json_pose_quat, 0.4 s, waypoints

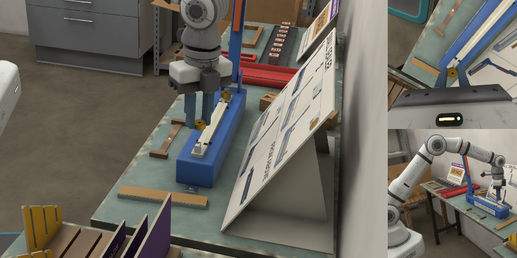R 613 -303 127, -1 0 -100, 92 40 0, 24. Base. Camera 506 -1198 592, 10 88 -47, 100 -9 4
{"arm": {"position": [0.613, -0.303, 0.127], "rotation": [0.004, -0.549, -0.836, 0.000], "gripper": 0.024}, "base": [0.000, 0.000, 0.000]}

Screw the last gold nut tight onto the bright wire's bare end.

{"arm": {"position": [0.617, -0.304, 0.127], "rotation": [0.003, -0.492, -0.871, 0.000], "gripper": 0.015}}
